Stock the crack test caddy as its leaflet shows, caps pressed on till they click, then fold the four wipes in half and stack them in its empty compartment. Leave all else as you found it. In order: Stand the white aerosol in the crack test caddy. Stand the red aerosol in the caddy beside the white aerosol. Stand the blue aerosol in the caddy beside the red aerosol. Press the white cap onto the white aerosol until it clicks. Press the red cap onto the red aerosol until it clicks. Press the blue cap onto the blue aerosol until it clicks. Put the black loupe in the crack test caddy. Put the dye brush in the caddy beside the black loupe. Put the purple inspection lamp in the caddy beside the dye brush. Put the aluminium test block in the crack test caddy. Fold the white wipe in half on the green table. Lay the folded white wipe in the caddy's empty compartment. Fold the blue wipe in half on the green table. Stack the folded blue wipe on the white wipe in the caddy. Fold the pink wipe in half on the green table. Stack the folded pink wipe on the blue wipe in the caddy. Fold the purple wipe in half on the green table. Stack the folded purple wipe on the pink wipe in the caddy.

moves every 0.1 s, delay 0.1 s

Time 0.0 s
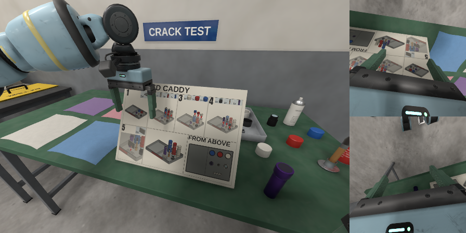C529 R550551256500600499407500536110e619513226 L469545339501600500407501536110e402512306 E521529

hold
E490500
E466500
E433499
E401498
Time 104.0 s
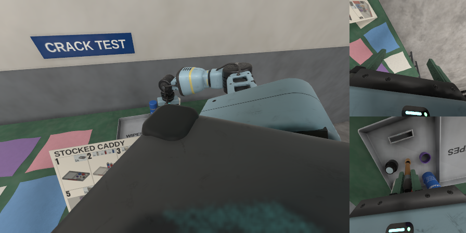C541 R489631399500600500402500479018e555552365 L355547228500600501454501411110e391526168 E437541

hold
hold
hold
R500504500
R499509500
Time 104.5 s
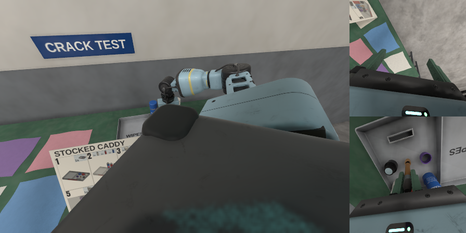C541 R489632399500600500402500479018e554553365 L355547228500600501454501411110e391526168 E437541

R499511500
R500510500
R500509500
R500509500
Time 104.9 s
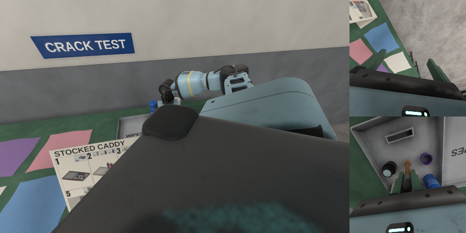C541 R489636399500600500402500479018e553554366 L355547228500600501454501411110e391526168 E437541

R500509500500499500500
R500510500
R500510500
R500508500
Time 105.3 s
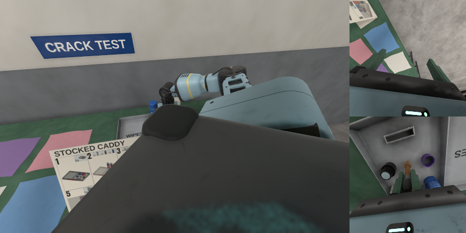C541 R489640399500600500402500478018e552556366 L355547228500600501454501411110e391526168 E437541

R500504500
hold
hold
R500501500500500500523
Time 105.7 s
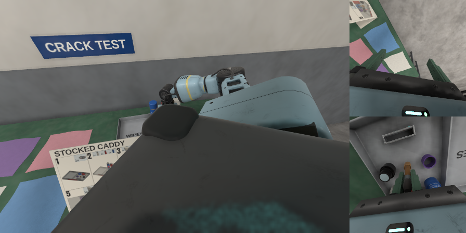C541 R488642399500600500402500478018e551557366 L355547228500600501454501411110e391526168 E437541

hold
hold
R500499500
hold
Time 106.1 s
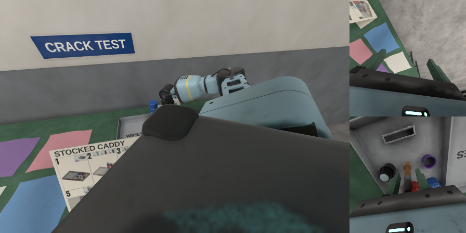C541 R489643399500600500402500478041e551557366 L355547228500600501454501411110e391526168 E437541

hold
R500500500
hold
hold
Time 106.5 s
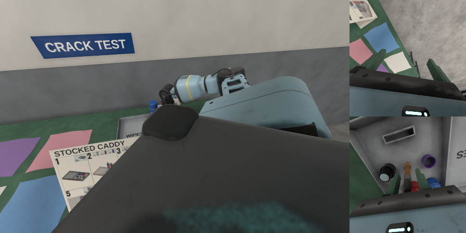C541 R488642399500600500402500478041e551557366 L355547228500600501454501411110e391526168 E437541

R500493500
R500485500
R500474500
R500465499
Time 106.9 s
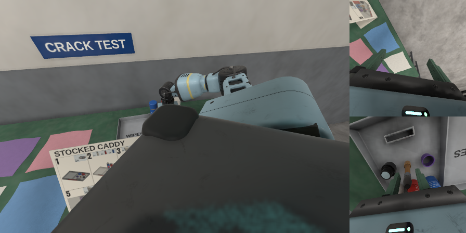C541 R489638399500600500402500478041e552555366 L355547228500600501454501411110e391526168 E437541

R501456499
R505455496500501500503
R517468486500507500500
R529484475499513500505
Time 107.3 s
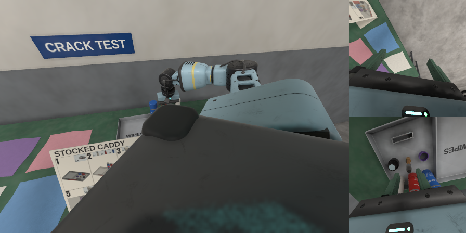C541 R489622398500600500402500479043e557550365 L355547228500600501454501411110e391526168 E437541

R536495469499515500500e537480482
R538499468500516500504e536479479
R539500467500516500500e535477476
R539501467499515499504e532477475
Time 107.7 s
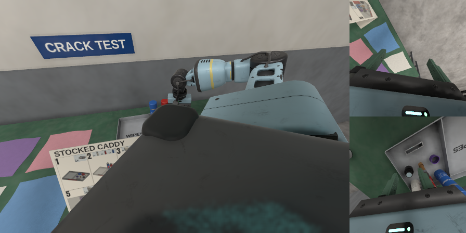C541 R506618384500600501400500503052e572541357 L355547228500600501454501411110e391525168 E437541

R538500468499516500500e531478472
R538501468499516500503e529478470
R535501470499514500500e525480471
R530499474500512500500e521483473
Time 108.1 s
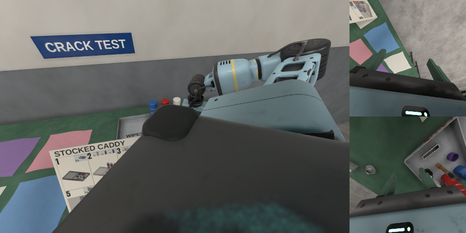C541 R523618370500600500404500526059e586531345 L355547228500600501454501411110e391526168 E437541

R522500481500509500500
R514501488499505500500
R507500495499502500500
hold
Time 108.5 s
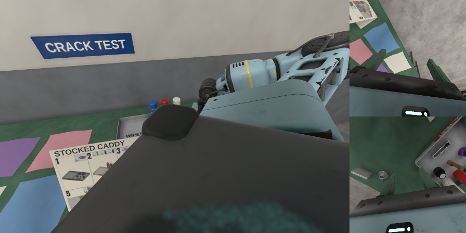C541 R530618363500600500407500537059e592525336 L354547228500600501454501411110e391526169 E437541

hold
hold
R499500501
R498500501 B500500499
R497500500 B500500498
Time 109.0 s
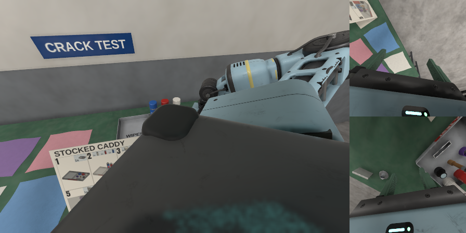C541 R531618363500600500407500537059e592525336 L354547228500600501454501411110e391526168 E437541

R497500500 B500500497
R496500501500499500500 B500500496
R495500502 B500500494
R494500501500498500500 B500500493
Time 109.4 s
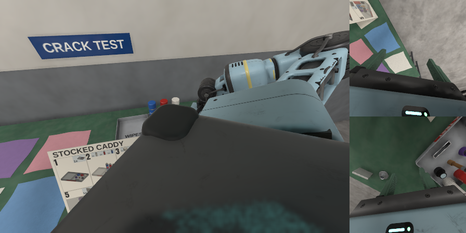C541 R529618363500600500407500536059e592526337 L354547228500600501454501411110e391526168 E437541

R493500501 B500500492
R491500502500498500500 B500500491
R490500502500498500500 B500500490
R490500502500498500500 B500500489
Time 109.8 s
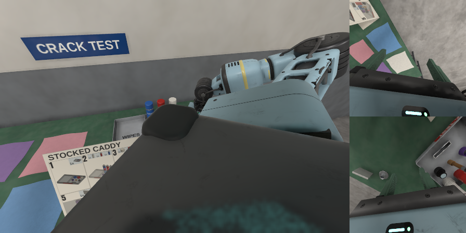C541 R526618364500600500406500534059e590527340 L354547228500600501454501411110e391526168 E437541

R489500502500498500500 B500500488
R488500502500497500500 B500500487
R487500502500497500500 B500500487
R486500502501497500500 B500500486
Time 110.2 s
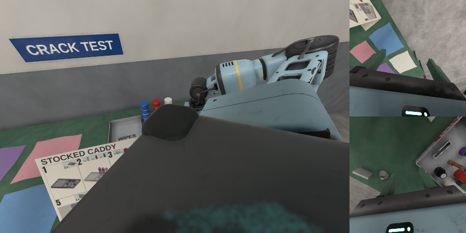C541 R521618365500600499405500530059e587529343 L354547228500600501454501411110e391526168 E437541

R485500502500497500500 B499500484
R484500501500497500500 B499500483
R483500501500497500500 B500500483
R482500502500496500500 B500500482
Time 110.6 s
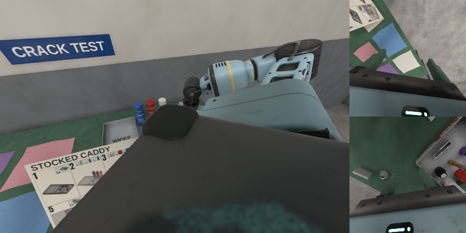C541 R514618365500600500403500526059e583531348 L354547228500600501454501411110e391526168 E437541

R481501502500496500500 B500500481
R481500501500496500500 B500500480
R481500501500496500500 B500500480
R480500501500496500500 B500500479
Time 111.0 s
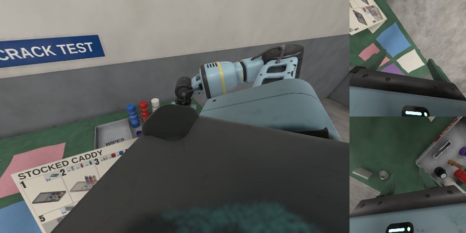C541 R507618366500600500402500521059e578535353 L355547228500600501454501411110e391526168 E437541

R480500500500496500500 B500500478
R479500500500496500500 B500500478
R478500500500495500500 B499500478
R478500499500495500500 B499500477
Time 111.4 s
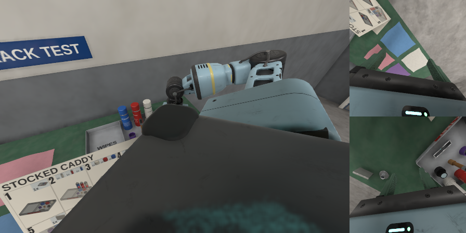C541 R497618366500600500401500514059e570540358 L354547228500600501454501411110e392526168 E437541

R478500498500495501500 B500500476
R477500498500496500500 B500500476
R476500498500496500500 B500500476
R476500498500495500500 B500500476
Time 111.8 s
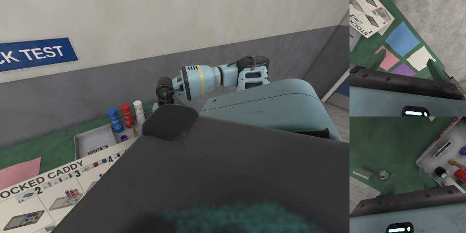C541 R488618365500600500400500508059e563546362 L354547228500600501454501411110e391526169 E437541

R477500497500495500500 B500500475
R476500496501495500500 B500500475
R477500496501495500500 B500500475
R477500495500495500500 B499500475
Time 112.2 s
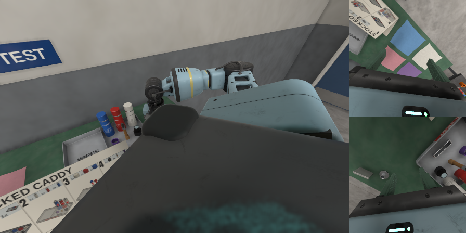C541 R477618364500600500400500499059e553551366 L354547228500600501454501411110e392526167 E437541

R476500495500495500500 B499500475
R477500494500495500500 B500500475
R477500494500495501500e478505504 B500500475
R477500494500495500500 B500500475
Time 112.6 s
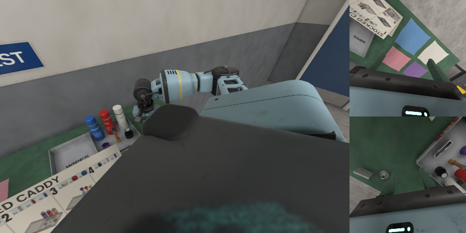C541 R467618362500600500400500492059e543556368 L354547228500600501454501411110e392526167 E437541

R477500494500495500500 B500500475
R477499493500495500500 B500500475
R478500493500496500500 B500500476
R479500493500496500500 B499500476
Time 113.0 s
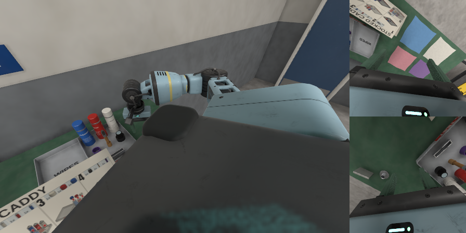C541 R457617358500600500401500484059e533558369 L355547228500600501454501411110e392526167 E437541

R479500492500495500500 B499500477
R480500492500495500500 B500500477
R480500492500495500500 B500500478
R480500492500496500500 B500500478
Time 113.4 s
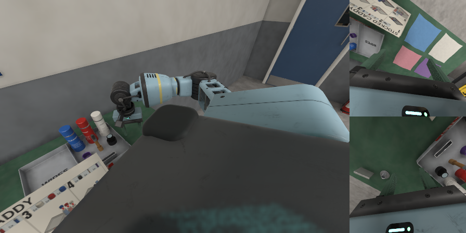C541 R448617355501600500403501477059e524561368 L355547228500600501454501411110e392526167 E437541

R481500491500496501500 B500500478
R483500491500496501500 B500500479
R483500492500496500500 B500500480
R483500492500496500500 B500500481
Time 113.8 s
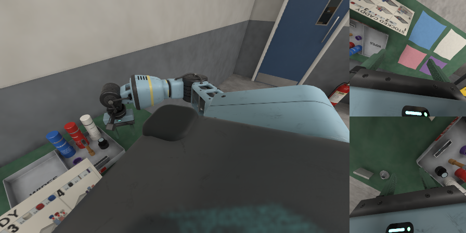C541 R440618351500600500404500471059e516563367 L355547228500600501454501411110e392526167 E437541

R484500491500496500500 B500500481
R485500492500497500500 B499500482
R486500492500497500500 B499500483
R487500492500497500500 B500500484
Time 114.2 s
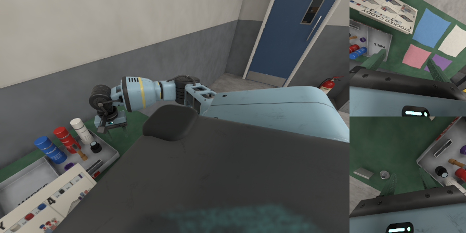C541 R434617348500600500406500466059e509564365 L355547228500600501454501411110e392526168 E437541

R488500492500497500500 B500500484
R488501493500497500500 B500500485
R489500493500497500500 B500500486
R490499494500497500500 B500500488
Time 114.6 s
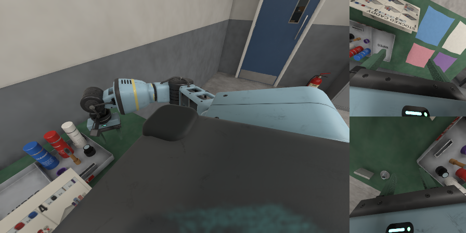C541 R428618344500600500408500462059e503565363 L355547228500600501454501411110e392526168 E437541

R491500494 B500500489
R491501494500498500500 B500500489
R492500495500498500500 B500500490
R494500496500498500500 B500500491
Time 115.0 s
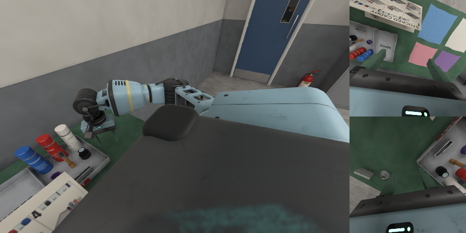C541 R424618342500600500409500459059e499565362 L355547228500600501454501411110e392526168 E437541

R495500496 B500500493
R495500497500499500500 B500500494
R495500497 B500500495
R496500498500499500500 B500500495
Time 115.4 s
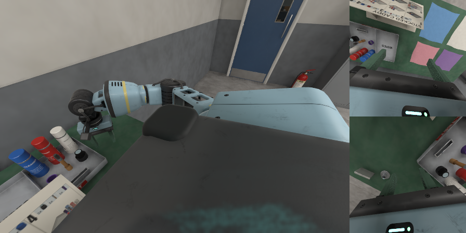C541 R422618340501600500410500457059e496566360 L355547228500600501454501411110e391526168 E437541

R498500498
R499500499 B500500498
hold
hold
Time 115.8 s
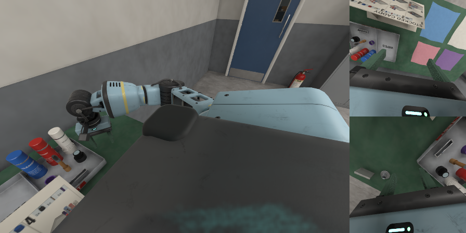C541 R421618340501600500410500456059e495566360 L355547228500600501454501411110e391526168 E437541

hold
R505501496
R512501490
R522502482
R529503476500499500500
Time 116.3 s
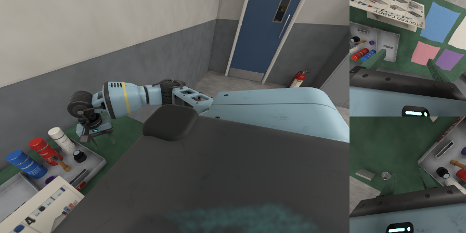C541 R423618338500600500410500456059e497566361 L355547228500600501454501411110e391526168 E437541

R535504472
R538504468
R537505466
R532505467
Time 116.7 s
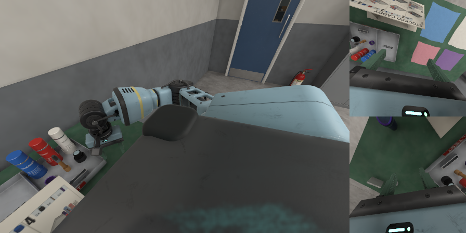C541 R438619326500600500410500456059e505568363 L355547228500600501454501411110e391526168 E437541

R527506467
R522507467
R519508468
R517508470500499500500
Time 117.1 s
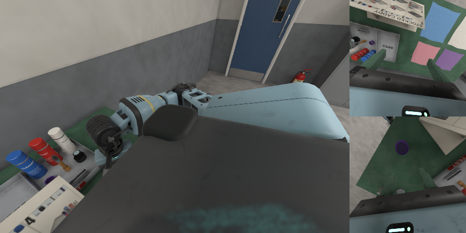C541 R450622312500600500410500456059e507571363 L355547228500600501454501411110e391526168 E437541

R513506476
R508503483
R504502492
hold
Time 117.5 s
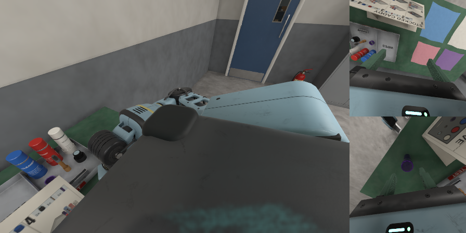C541 R456624301500600500411500455059e505575361 L355547228500600501454501411110e391526168 E437541

R500500500
hold
R500501500
R500506500
R501511499
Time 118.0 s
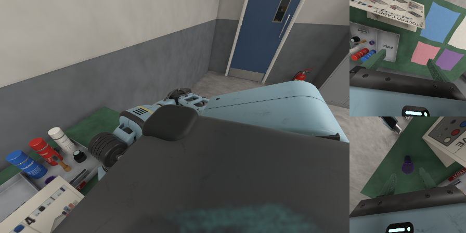C541 R456625301500600500411500455059e504575361 L355547228500600501454501411110e391526168 E437541

R500517499
R500521499500500500497
R500523500
R500521500
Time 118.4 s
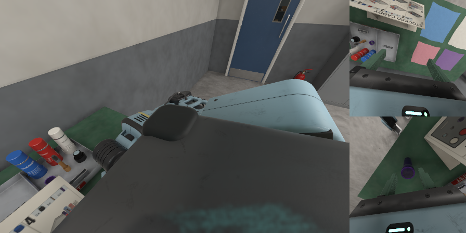C541 R457633300500600500411500455056e505578360 L355547228500600501454501411110e391526168 E437541

R500518500
R500513500
R500507500
hold
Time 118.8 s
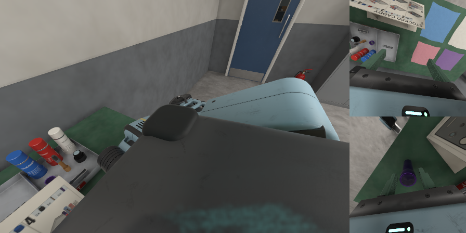C541 R457640300501600500411501455056e507581358 L355547228500600501454501411110e391526168 E437541

R500500500
hold
R500500500500500500460
R500500500500500500460
R500500500500500500460
R500500500500500500463
